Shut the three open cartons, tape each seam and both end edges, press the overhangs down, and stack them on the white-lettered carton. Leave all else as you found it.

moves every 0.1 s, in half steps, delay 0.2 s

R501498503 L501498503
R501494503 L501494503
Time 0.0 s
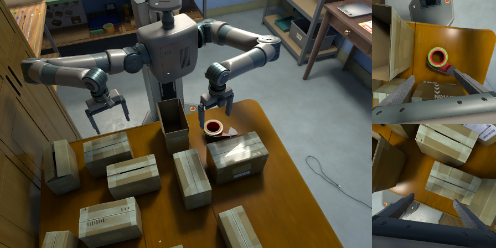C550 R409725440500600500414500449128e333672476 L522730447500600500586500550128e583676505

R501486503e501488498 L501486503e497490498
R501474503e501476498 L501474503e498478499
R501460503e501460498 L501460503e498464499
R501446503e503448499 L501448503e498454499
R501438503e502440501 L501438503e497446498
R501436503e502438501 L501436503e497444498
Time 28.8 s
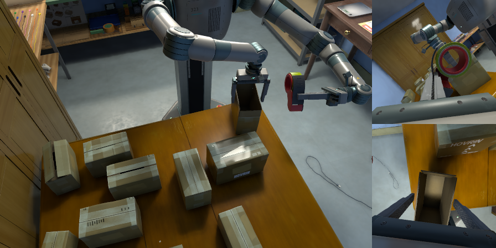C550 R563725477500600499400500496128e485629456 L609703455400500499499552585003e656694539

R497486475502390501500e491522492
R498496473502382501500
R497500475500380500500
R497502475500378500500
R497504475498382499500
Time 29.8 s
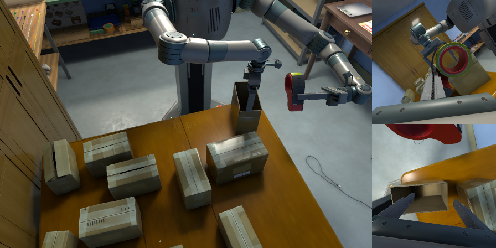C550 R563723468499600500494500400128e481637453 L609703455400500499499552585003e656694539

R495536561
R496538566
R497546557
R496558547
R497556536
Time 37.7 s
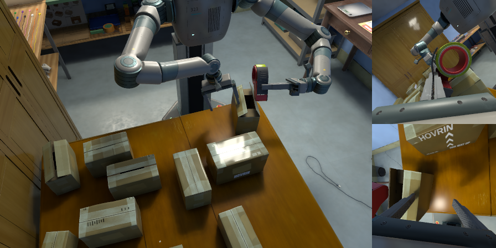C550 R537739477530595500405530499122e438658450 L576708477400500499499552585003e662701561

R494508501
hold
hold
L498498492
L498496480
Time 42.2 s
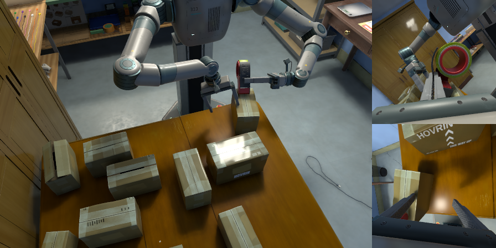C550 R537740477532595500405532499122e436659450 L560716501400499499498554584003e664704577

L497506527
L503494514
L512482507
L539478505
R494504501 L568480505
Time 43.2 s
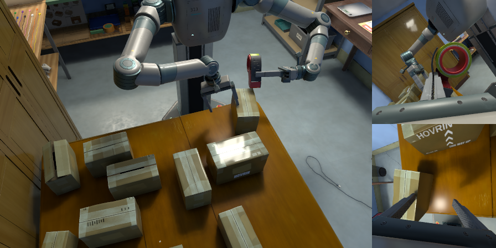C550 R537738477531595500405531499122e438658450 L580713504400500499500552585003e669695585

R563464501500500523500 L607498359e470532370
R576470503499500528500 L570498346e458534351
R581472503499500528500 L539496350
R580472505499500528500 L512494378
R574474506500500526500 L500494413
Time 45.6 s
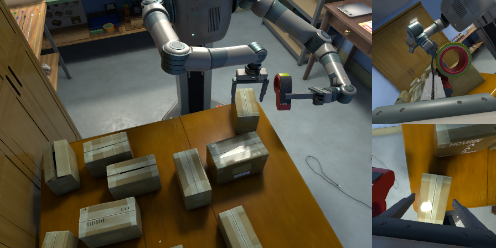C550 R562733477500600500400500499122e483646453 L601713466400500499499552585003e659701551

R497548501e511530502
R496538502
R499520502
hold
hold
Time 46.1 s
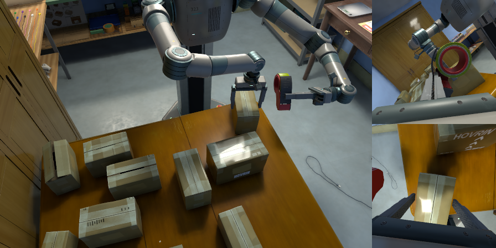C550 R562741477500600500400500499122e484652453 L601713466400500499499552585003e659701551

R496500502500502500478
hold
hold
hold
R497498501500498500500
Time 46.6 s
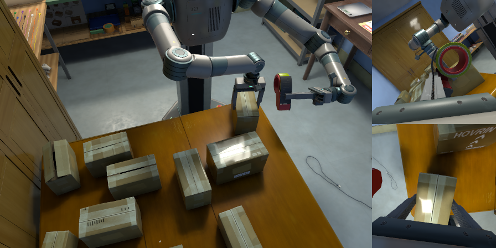C550 R562742477500600500400500500103e484652453 L601713466400500499499552585003e659701551

R499498502500488500500
R499498502500474500500
R499498502500448500500
R497498501500422500500
R497498501500394500500
R497498501500376500500
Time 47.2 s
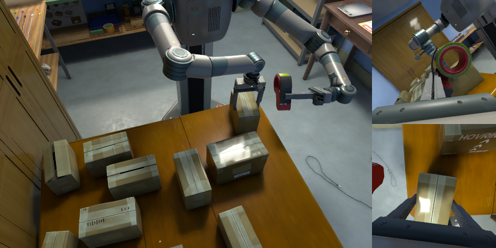C550 R562742477500600500402500483103e484652453 L601713466400500499499552585003e659701551

R498498503500366500500
R498498503500364500500
R498498503500372500500e502496501
R497498501500386500500 Le498502492
R497498501500412500500
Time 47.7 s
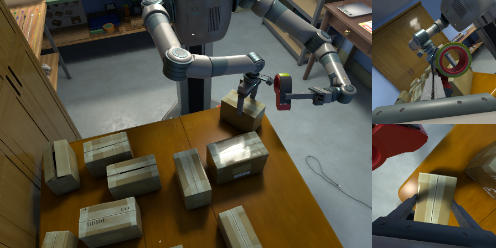C550 R562742477500600500457500410103e484652453 L601713466400500499499552585003e659701551

R497498501500438500500
R499500502500464500500
hold
hold
hold
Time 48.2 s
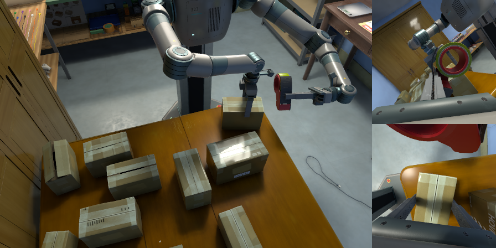C550 R562742477500600500499500400103e484651453 L601713466400500499499552585003e659701551

hold
L483496501
L464496501
L432498500
L406498500
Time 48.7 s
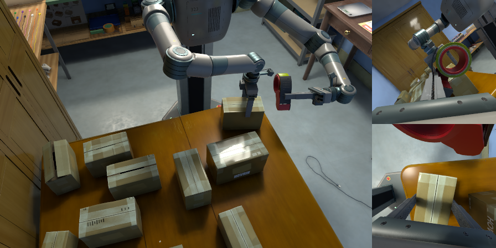C550 R562742477500600500500500400103e484651453 L599713466400500499499552585003e659701551

L400500501
L412502502
L441512501
L467520500
L486520500
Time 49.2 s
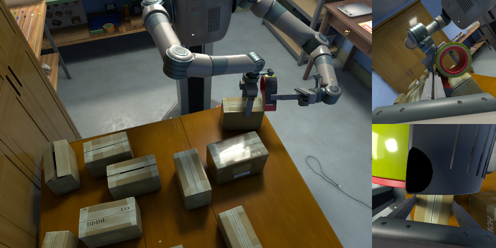C550 R562742477500600500500500400103e485651453 L582714466400500499500552585003e657705551

L494514501
L497508505e500498496
L497508512
L496508526
L495508542
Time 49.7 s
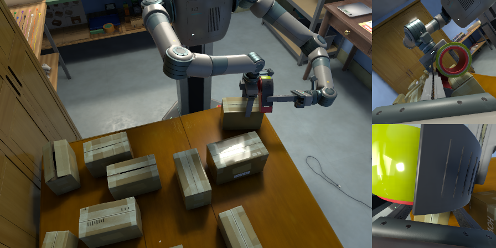C550 R562742477500600500500500400103e485651453 L581716467400499499499553585003e656706551

L496508556
L495508568
R497498501 L495508572
L497508573
L497508573
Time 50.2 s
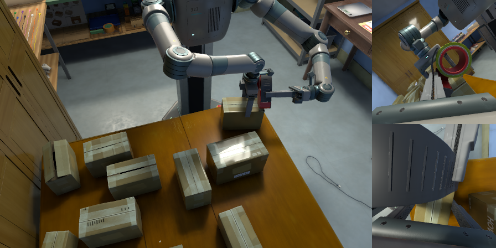C550 R562742477500600500500500400103e485651453 L581716477400499499498553584003e660706561

L497508573
L497508564504502498500
L497508554
L498506537
L500502523
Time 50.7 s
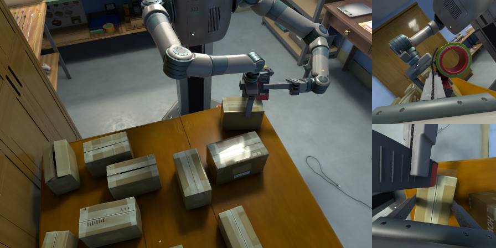C550 R562742477499600500501500400103e485651453 L580716488400498499498553585003e664704572

L504496512e508484503
L516488505
L538488500502498497500
L552490497501496498500
L546506491500492500500
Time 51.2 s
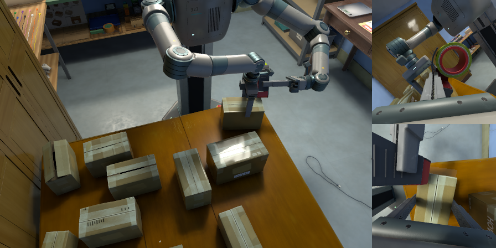C550 R562742477500600500501500400103e484651453 L584715491400500499499552585003e665701574

L528522485500490500500
L510532485502490501500
L500532488
L492522495
L485510498
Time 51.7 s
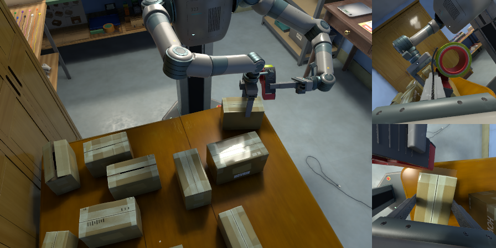C550 R562742477500600500500500400103e484651453 L589720488400499493494552585003e665701575

L481502500
L480498502
hold
hold
hold
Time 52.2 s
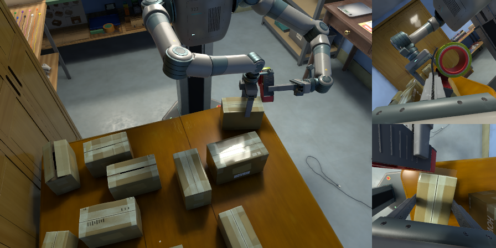C550 R562742477499600500501500400103e484651453 L587721488400501493494552585003e665702575

hold
L492498502
L493498500
L493498496
L494496487
L494496472
L496494457
L493496446499498502500
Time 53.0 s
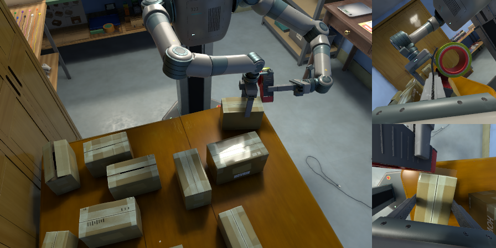C550 R562742477499600500501500400103e484651453 L587721487400501493495552585003e664703573

L494496442
L493496439e479514440
L494494437e478512437
L493494436e476510436
L494494437
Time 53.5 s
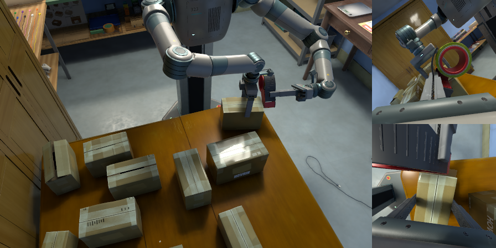C550 R562742477499600500501500400103e484651453 L587721475400501493495552585003e661705563

L493494439
L492494441
L494496449
L497494460
L513494475
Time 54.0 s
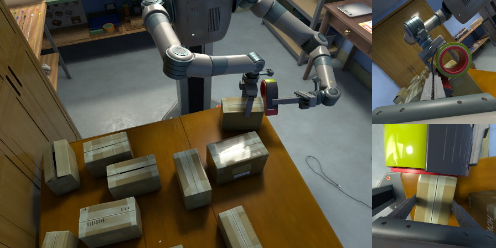C550 R562742477499600500500500400103e484651453 L587721463400501493495552585003e656706552

L533492488
L558484498501502503500
R499498502501502498500 L570474501500506500500
R499498502501510498500 L560462507500510500500
R497498501500526500500 L539456510500510500500
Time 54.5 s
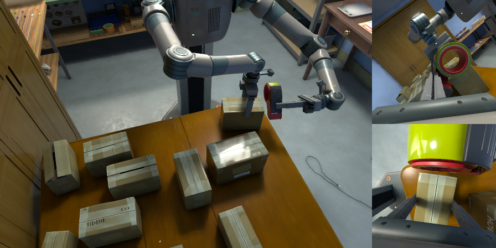C550 R562742477499600500500500400103e485651453 L593720459400500493494552585003e655705548

R496498502498552499500 L517462525500510500500
R496498502498578499500 L505472534
R498498503498604499500 L500484538
R499500502499624497500 L498492534
R499500502499634497500 L498494522
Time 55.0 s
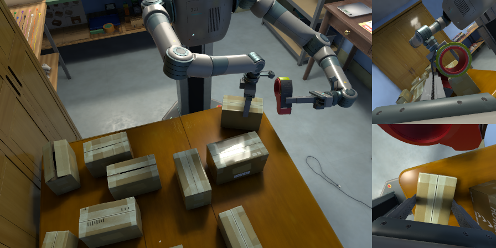C550 R562742477499600500470499405103e485651453 L600714463400500499499553585003e657702548

R497500501499640497500
R497500501498640499500e500502500
R497500501498640499500 Le500494493
R499498502498640499500
R499498502498640499500
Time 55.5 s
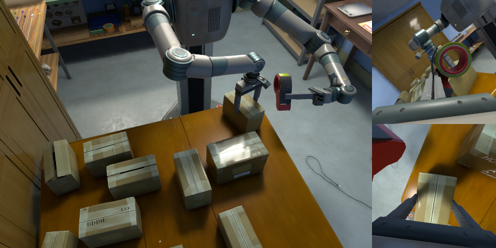C550 R562742477499600500403499477103e484652453 L600713466400500500500553585003e658702551

R497500501498640499500
R497500501498640499500
R497500501498642499500
R497498501498640499500e504504500
R497498501500630500500
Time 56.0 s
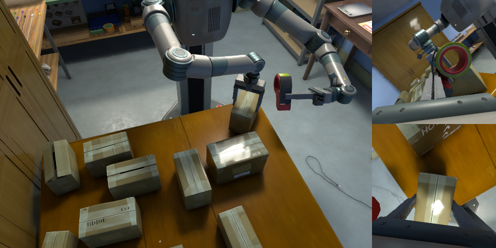C550 R562742477500600500420500560103e484653453 L600713466400500500499553585003e659701551

R497498501500616500500
R497498501500588500500
R497498501497562501500
R499498502499534502500
hold
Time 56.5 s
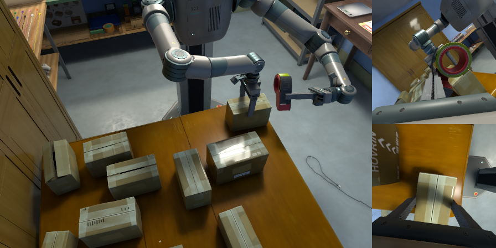C550 R562742477500600500493500600103e483653453 L600713466400500500499553585003e659700551

R499500502500506500500
hold
hold
hold
L483498501
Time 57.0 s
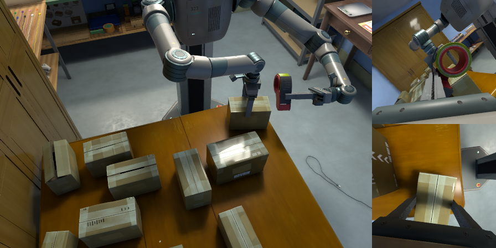C550 R562742477500600500500500600103e484653453 L600713466400500500499553585003e659700551

L466498502
L442498502
L430500503
L437508503
L456516503
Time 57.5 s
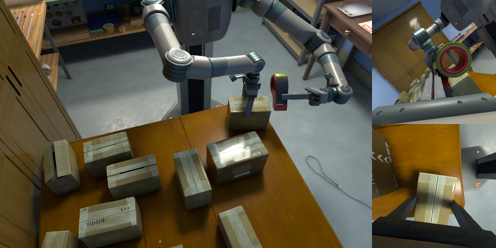C550 R562742477500600500500500600103e484653453 L594713466400500500500553585003e658702551

L478520501
L490518501
L494512501
L496508507
L494508517
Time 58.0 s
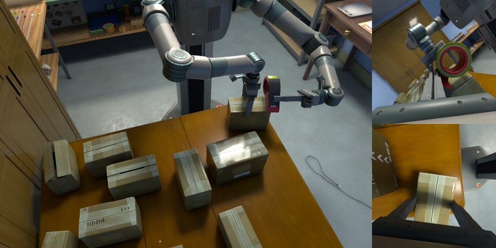C550 R562742477500600500500500600103e484654453 L589716466400499499499553585003e656704551

L495508530
L495508546
R497498501 L495508561
L494508570e524490555
L494508574
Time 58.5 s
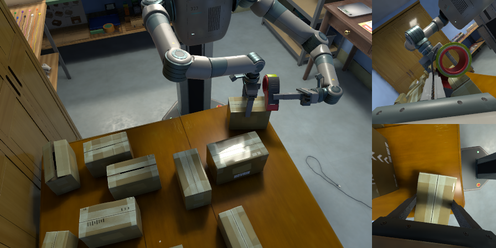C550 R562742477500600500500500600103e484654453 L588716471400499499498554584003e659704557

L496508575
L496508575
L496508571
L497508562
L496508547
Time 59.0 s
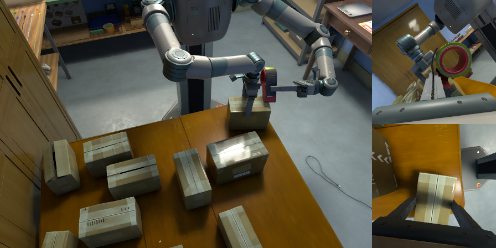C550 R562742477499600500500500600103e484654453 L588716486400498499498554584003e664702569

L497506531
L498498518
L505490510
L526488504504500498500
L547490501
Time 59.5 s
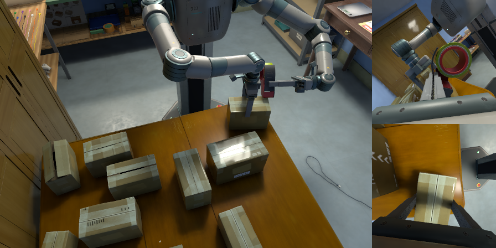C550 R562742477500600500500500600103e484653453 L589716491400499499499553585003e665700575

L547498492503494499500
L537510486500490500500
L519524484500490500500
L507534485500490500500e493512496
L496530491
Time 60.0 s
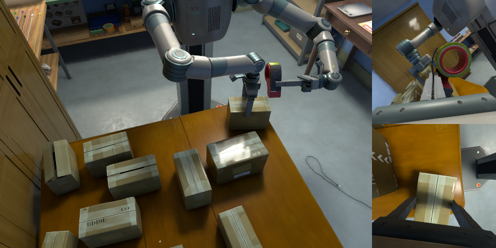C550 R562742477500600500500500600103e484653453 L596717489400500495496553585003e666699576

L490518496
L484506499
L479500503
L480498502
hold
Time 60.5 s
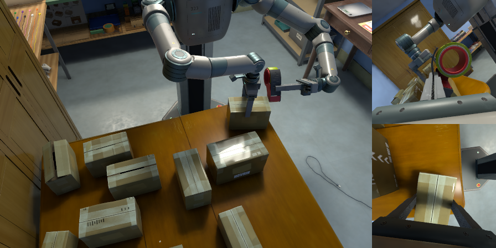C550 R562742477499600500500500600103e483653453 L595721488400501493494553585003e666700576

hold
hold
L492498502
L496498500
L496498495
L497496486
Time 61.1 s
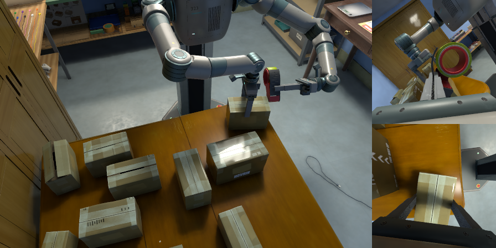C550 R562742477499600500499500600103e483653453 L595721488400501493494552585003e666700576

L496496472
L496496457
L495496447
L494496442
L493494439
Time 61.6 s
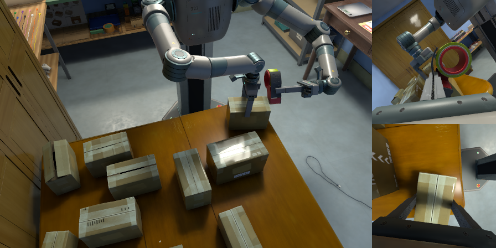C550 R562742477499600500499500600103e484653453 L596721482400501493495552585003e664702570

L493496439
L493496439
L493496436e474508432
L494496437
L493494439
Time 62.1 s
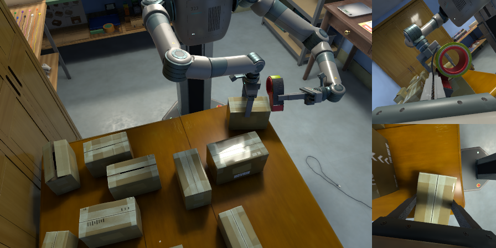C550 R562742477499600500500500600103e484653453 L596721470400501493495552585003e659704558

L494494449
L496494462
L506496475
L519496488
L528496496
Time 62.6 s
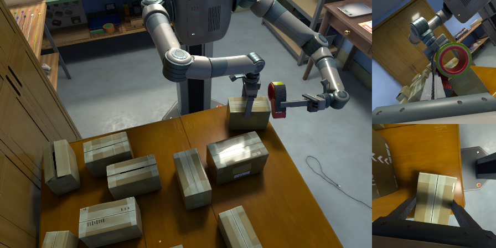C550 R562742477499600500501500600103e484653453 L596721460400501493494552585003e655704548

L532496501
L522496502
hold
L502496501
hold
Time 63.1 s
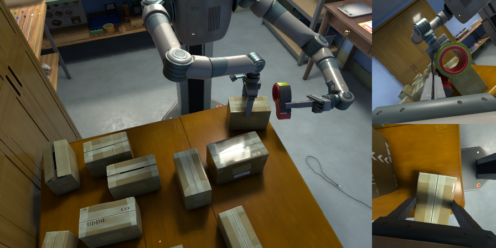C550 R562742477499600500500500600103e484653453 L601721459400500493494553585003e655704547

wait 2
R499490502 L504500509497500501500
R499480502 L510504518493500500500
R497460501 L524512534488500500500
R497442501 L536518548482500498500
R493420493500498500500 L551526565473500497500
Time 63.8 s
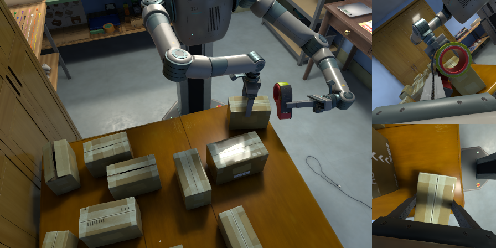C550 R562738477500600500500500600103e484652453 L604722462400500493494556582003e656704549

R490406482 L563532577466500498500
R486396465500494500500 L569536586463500498500
R481396448500492500500 L570536588463500498500e516502550
R475400428500490500500 L562532581466502498500
R468408412500488500500 L554526569472502496500
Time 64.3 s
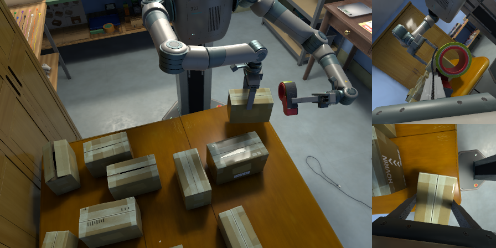C550 R560720471500600500496500600103e479641452 L617730478400499492494574567003e659706560

R463414401500486500500 L540518553478502498500
R461420393500486500500 L526514538485500498500
R458430389498486499500 L514506523
R461438386498486499500
R458452382498486499500
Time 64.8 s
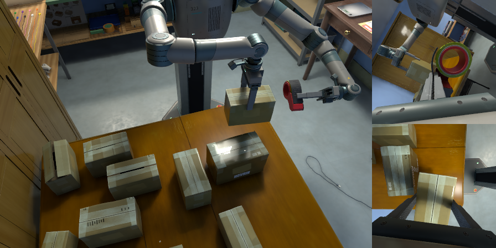C550 R554705453500600500488500599103e469634451 L624734486400500493496582557003e661705566

R458466379499486502500
R455482375499486502500
R455492375499486502500
R457504384498486499500
R460510397498488499500
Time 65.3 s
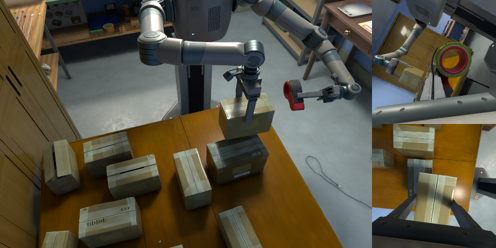C550 R545698425499600501477499597103e464633451 L625734486400500492496582556003e661705566

R468514416498490499500
R475514437
R484514462497496501500
R491512480
R495508492
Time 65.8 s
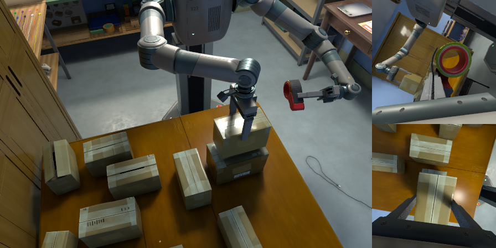C550 R540701411500600501472499596103e464637450 L625734486400500493496582556003e661705566

hold
hold
hold
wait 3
R496496502
hold
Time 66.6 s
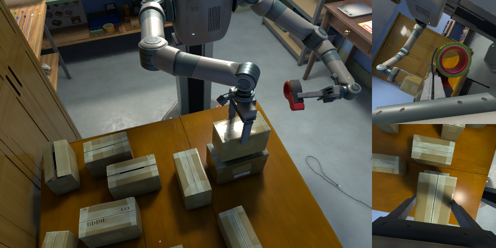C550 R540702410499600500471500596103e464637450 L625734486400500493496582556003e661705566

hold
R496500502
R496504502
R496510502
R496514502
R496516502
R496514502
R497512501
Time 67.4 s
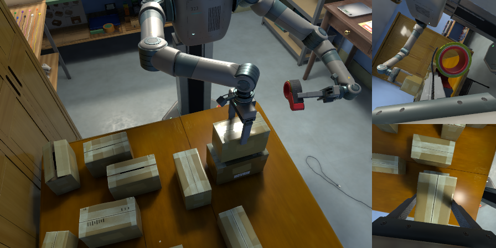C550 R539704410499600500471500596103e464639450 L625734486400500493496582556003e661705566

R497508501
hold
R498502503
hold
hold
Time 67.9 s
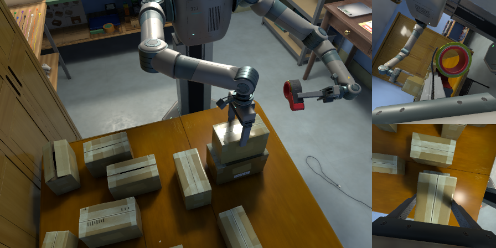C550 R539706410499600500471500596103e464640450 L625734486400500493496582556003e661705566

R497498501
hold
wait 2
R496498502500500500518
hold
hold
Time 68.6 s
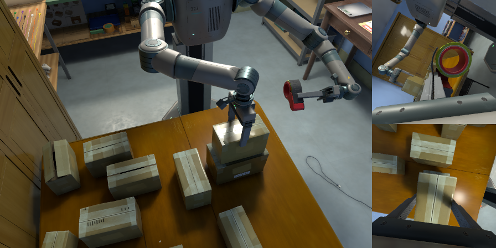C550 R539706409499600500471500596111e464640450 L625734486400500493496582556003e661705566

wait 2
R498490503
R498480503
R495462504
R491446504
R476434501498502499500
